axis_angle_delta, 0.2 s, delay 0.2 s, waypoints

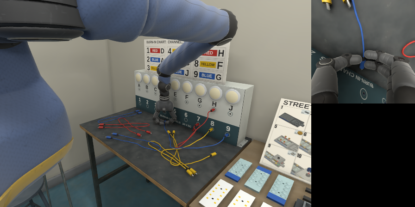R 880 -204 -1, 12 2 -99, -18 98 0, 5, tips 0 -14 155, 15 12 155, -15 14 157. Base. Camera -148 -495 511, 89 30 -33, 32 -95 -1

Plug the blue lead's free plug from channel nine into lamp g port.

position: 0.2 -0.5 1.0; rotation: -0.79 -0.60 0.13 0.3; gripper: 0.0; thumb: 0.0 0.8 -0.3; index: 0.0 -0.6 0.0; middle: 0.0 -0.9 -0.2
base: 0.0 0.0 0.0
